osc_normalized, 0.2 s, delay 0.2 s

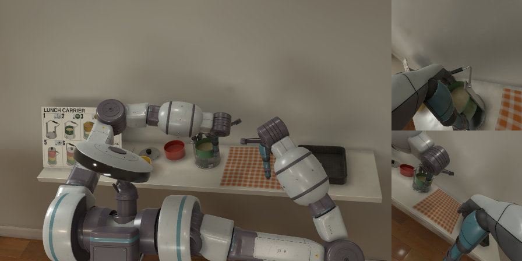R 471 -456 217, 0 0 -100, 100 0 0, 119, tips 21 -14 152, 30 130 154, 6 130 155. L 739 -170 88, 11 12 -99, -67 -72 -16, 99, tips 22 0 153, 30 -119 154, 6 -118 154. Base. Camera -809 -496 1270, 80 19 -57, 15 -98 -12

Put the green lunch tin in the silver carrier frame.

[0.000, 0.000, 0.000, 0.000, 0.000, 0.000, -1.00, 0.000, 0.000, 0.000, 0.000, 0.000, 0.000, 0.000, 0.000, 0.000, 0.000, 0.001, -0.072, 0.000, 0.000, 0.000, -0.41, 0.000, 0.000, 0.000, 0.000, 0.000, 0.000, 0.000, 0.000, 0.000, 0.000, 0.000, 0.000]
